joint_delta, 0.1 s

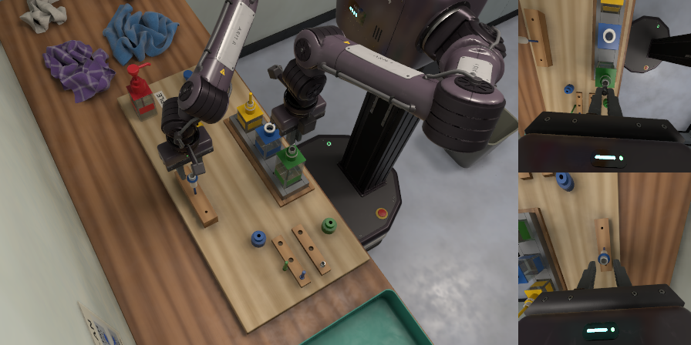R joints 102 -17 -135 39 -63 44 62, 614 33 192, 0 2 -100, 100 0 0, 32. L joints 123 33 -114 125 -70 19 90, 379 106 257, 0 0 -100, -100 -1 0, 9. Torso joints 788. Base. Camera 770 558 1168, -26 -40 -88, -86 50 3

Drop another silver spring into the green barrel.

R493498507490492492492500 L488495495500509484504498 B500500500
